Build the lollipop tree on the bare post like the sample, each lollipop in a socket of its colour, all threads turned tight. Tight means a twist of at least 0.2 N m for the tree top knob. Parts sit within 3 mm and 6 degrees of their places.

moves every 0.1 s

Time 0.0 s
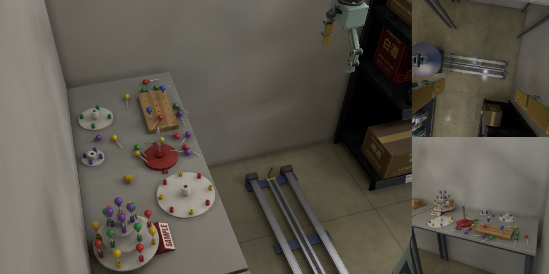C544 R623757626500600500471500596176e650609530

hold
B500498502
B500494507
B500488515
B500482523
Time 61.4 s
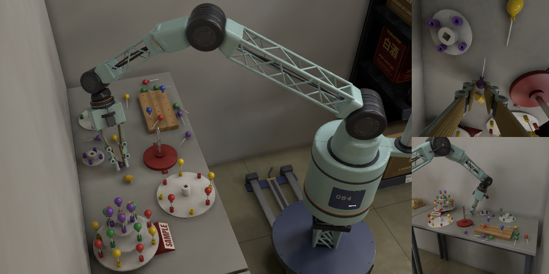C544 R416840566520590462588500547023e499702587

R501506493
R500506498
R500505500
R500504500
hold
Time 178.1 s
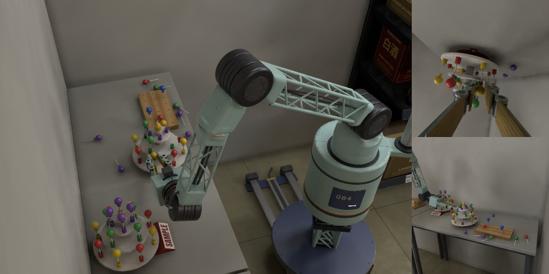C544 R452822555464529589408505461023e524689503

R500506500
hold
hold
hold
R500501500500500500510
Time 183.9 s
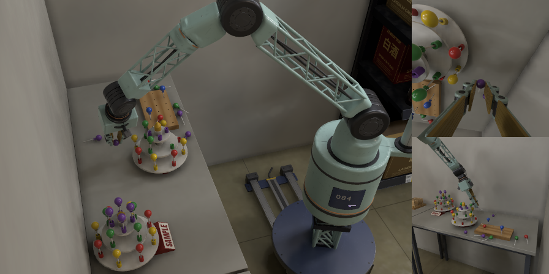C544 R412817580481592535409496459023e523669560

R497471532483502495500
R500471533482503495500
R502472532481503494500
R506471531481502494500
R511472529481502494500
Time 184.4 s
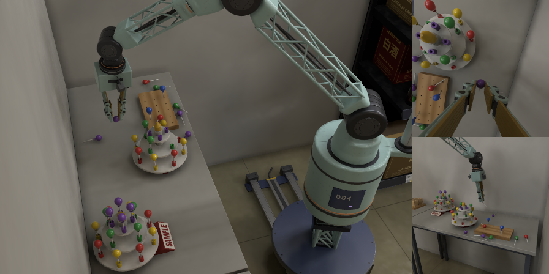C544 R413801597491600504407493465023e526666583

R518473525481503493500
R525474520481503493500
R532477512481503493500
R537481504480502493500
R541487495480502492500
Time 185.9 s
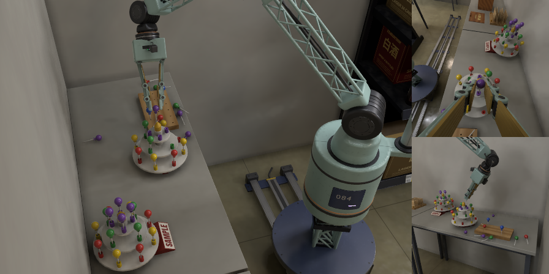C544 R451788594510580440402496478023e538660609

hold
R500504500
R500507500
R500509500
R501509500
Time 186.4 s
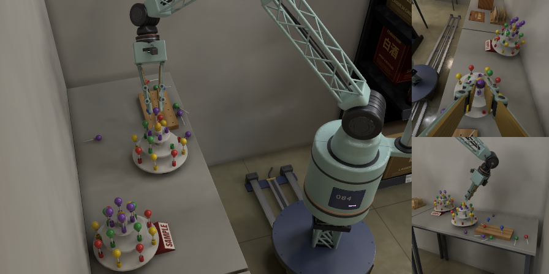C544 R451791594510580440402496478023e537661610

R500510500
R500509500
R500508500
R500506500
hold
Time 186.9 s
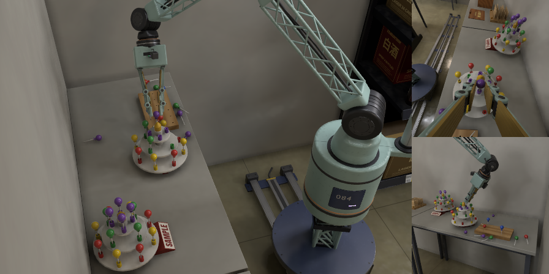C544 R451795594510580440402496478023e536663610

hold
hold
R500501501500500500510
hold
hold
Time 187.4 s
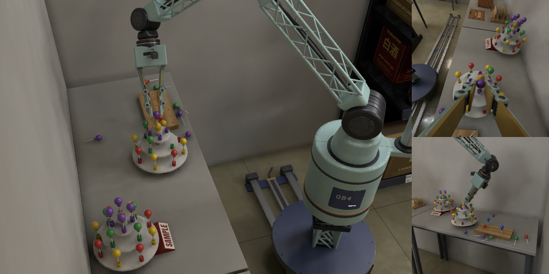C544 R451795595510579440402496478030e535663611

hold
hold
hold
R500497500
R500492500
R500485503500501500500
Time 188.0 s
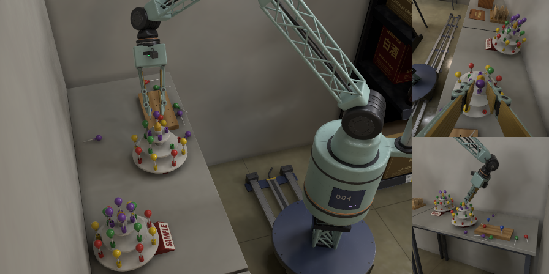C544 R451794595510580440402496478034e536662610

R501477508499503500500
R502485519497506500500
R502507533496510500500
R502526542494514499496
R504531541493517499500
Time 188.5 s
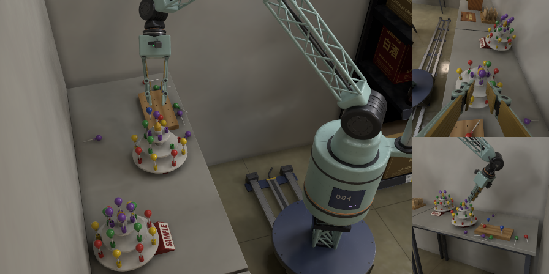C544 R452793608501576436400496493034e540662620

R503531538494518500500
R503531535495517500500
R502533535496518500500
R502533535496518500500
R503533534496517500500
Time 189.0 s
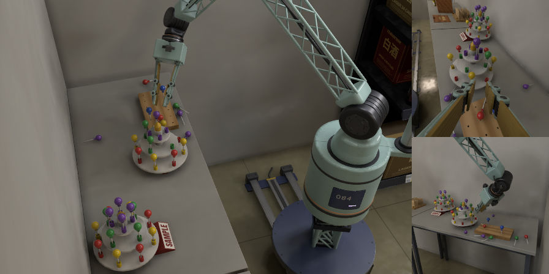C544 R453811628479568430404498527030e541671639

R502533532496515500500
R501529527497512500500
R500522519499508500500
R500515511501505500500
R499509504501503500500
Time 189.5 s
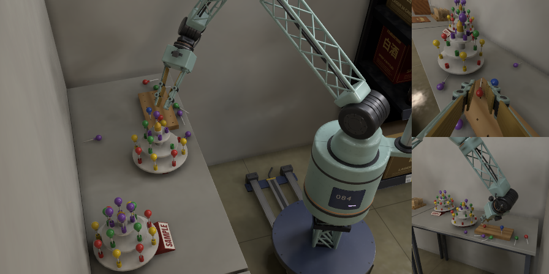C544 R454825640465564431411500545030e541679651

R499505501
hold
hold
hold
hold
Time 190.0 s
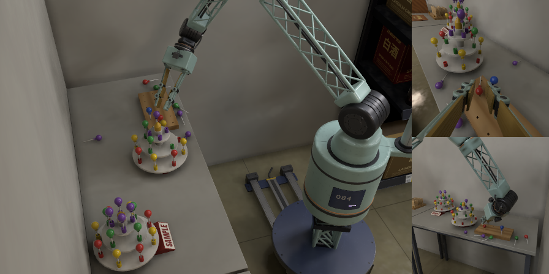C544 R454826641464564432411500546030e541680652

R498509496
R496517492500501500500
R496519492
R498515494
R498512496
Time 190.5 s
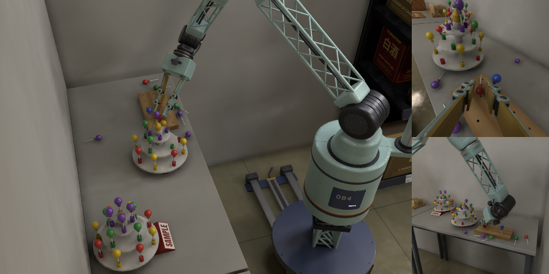C544 R452833638464564432412500547030e538684652

R498510496
R499506498
R499503498
R500501499
hold
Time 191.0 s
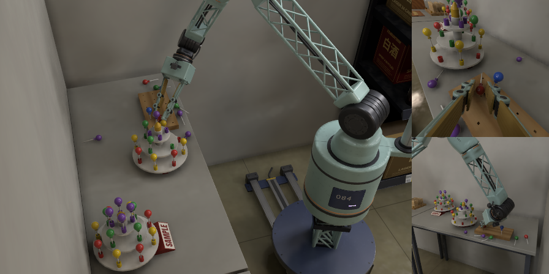C544 R451836636464564432412500547030e536686652

hold
R500500500500500500470
hold
hold
hold
hold
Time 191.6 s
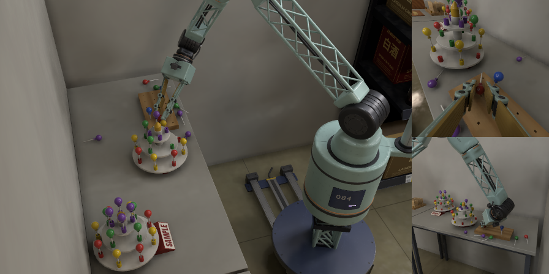C544 R452836636464564432412500547024e536686652

hold
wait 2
R501495504
R503490507500501499500
R506484510502504495500
R507480511503508490500
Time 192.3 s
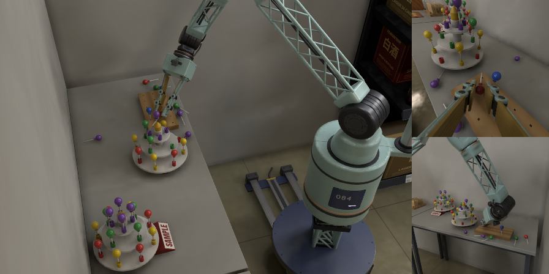C544 R453833639464566434413502550023e539682651

R505477508505511487500
R502478504505511486500
R499479498506511485500
R497481494506512485500
R495483490506512485500
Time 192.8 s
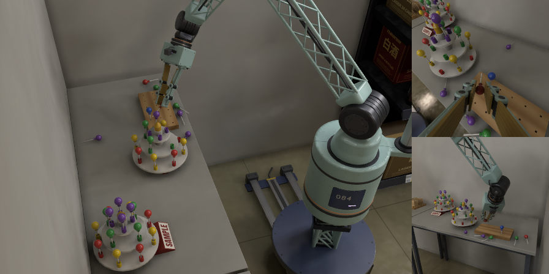C544 R454821640469579448429517568023e545667638

R494486488505512486500
R493488487505512486500
R493490487505512486500
R492491486505512486500
R492492486504512486500
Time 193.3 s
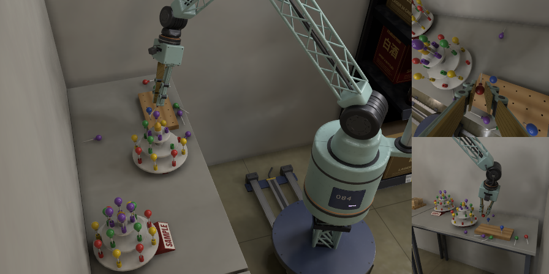C544 R450814633481590462453526584023e544660623

R492493486504512486500
R493495486505512486500
R492496485505512486500
R491496485505512486500
R492496485504512486500
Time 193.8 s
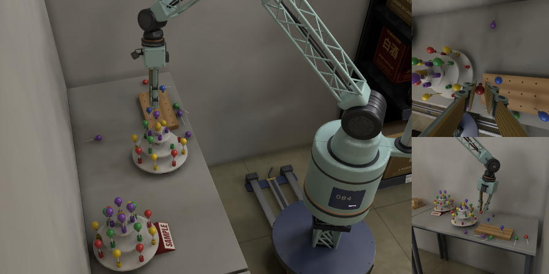C544 R446811625499596473482527595023e537662613

R492497485504512486500
R491498485504512486500
R491499484504512486500
R491499484504512486500
R492499484504512486500
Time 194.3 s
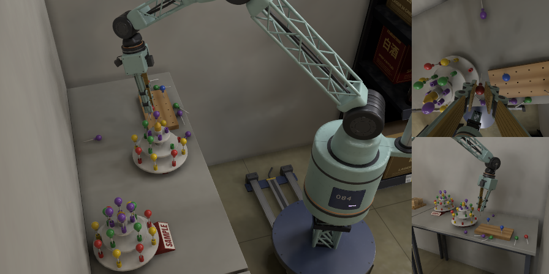C544 R441809617519596479511519598023e525672605

R491501483504512486500
R491501482504512486500
R491503481504512485500
R492504481503512486500
R493506481502511487500
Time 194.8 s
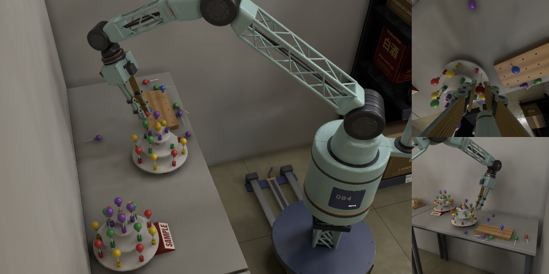C544 R436810607539590482536503593023e510688600

R495507483502509489500
R497508488501507492500
R500507494500504495500
R501505498499502498500
hold
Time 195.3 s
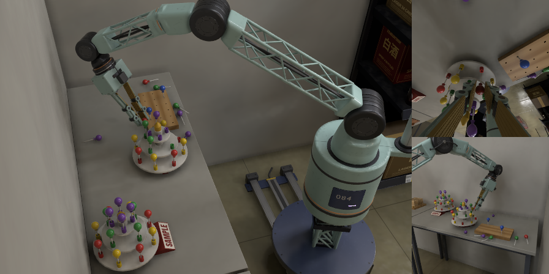C544 R435813602548585479546495589023e502699598

hold
hold
R500503500
R500506500
R500509499
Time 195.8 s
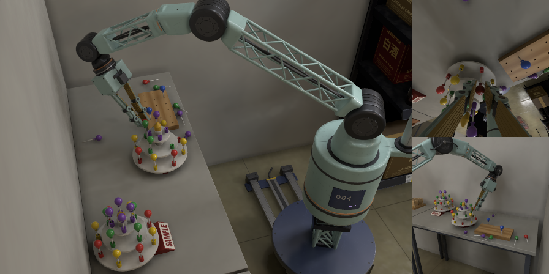C544 R435814602548585479546496589023e502699598

R500509500
R500510500
R500510500
R500508500
R500506500
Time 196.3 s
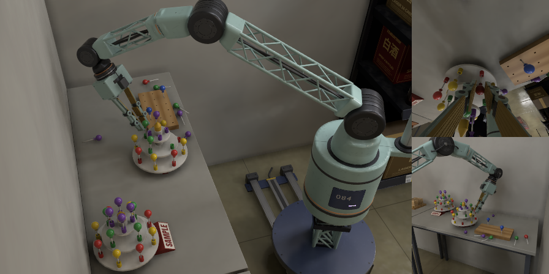C544 R435819602549585479546495589023e501702599

hold
hold
R500500500500500501510
hold
hold
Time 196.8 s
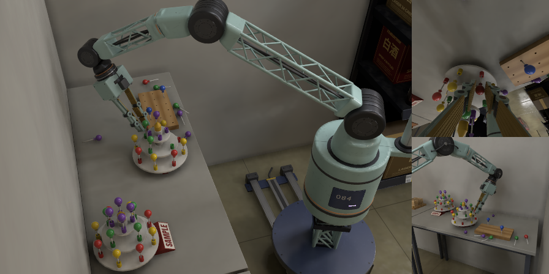C544 R435820602548585479546496589032e501701599

hold
hold
R500496500
R500489501
R498480506
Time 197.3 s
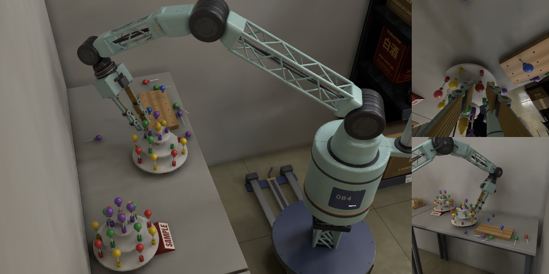C544 R435816602548585479546496589034e502700599

R497475513499500500500
R498482529498499501500
R500494544497499501496
R506504550495499501500
R513509549495499502500
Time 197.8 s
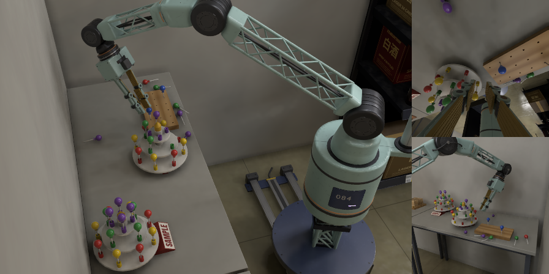C544 R436812622546585475545502589030e504701610

R521511546495498503500
R526514543495498503500
R531516539496498503500
R534517534496498503500
R537518527496498503500
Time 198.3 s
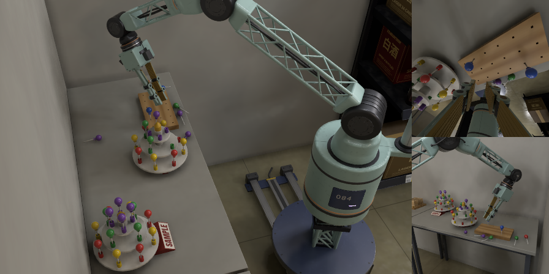C544 R452820644542585467542514590030e512697627

R539521522497498502500
R539522516497498502500
R535522510498498502500
R526519505499499501500
R515515501500499500500
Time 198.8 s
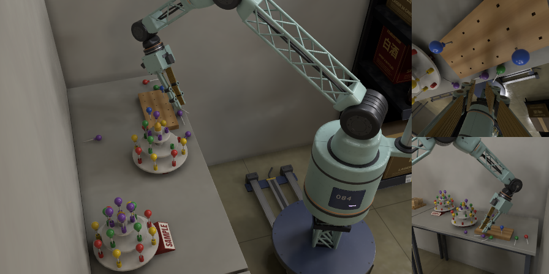C544 R470832650539584463539521589030e521691636

R507512500
R502507499
R500504500
hold
hold
hold
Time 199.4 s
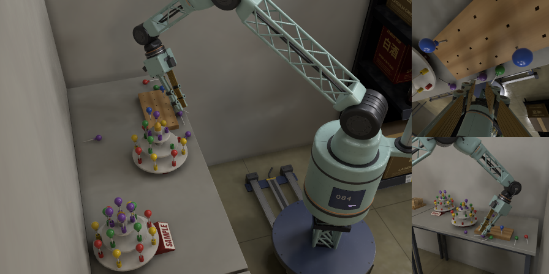C544 R471835650540584463539521590030e520692636

R500506500
R500513500
R500514500
R500510500
R500506500
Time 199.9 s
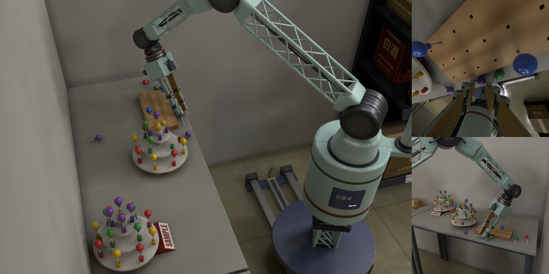C544 R471840650540584463539521590030e519695637

R500504500
hold
R500501500500500500470
hold
hold
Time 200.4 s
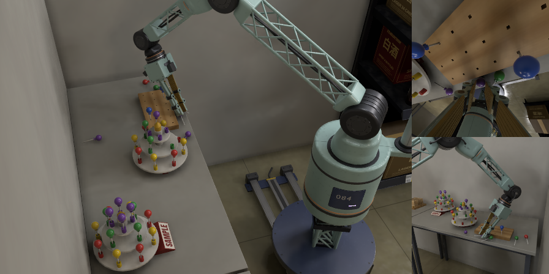C544 R471841650540584463539521590025e518696637

hold
hold
hold
R500495500
R500489499500500501500
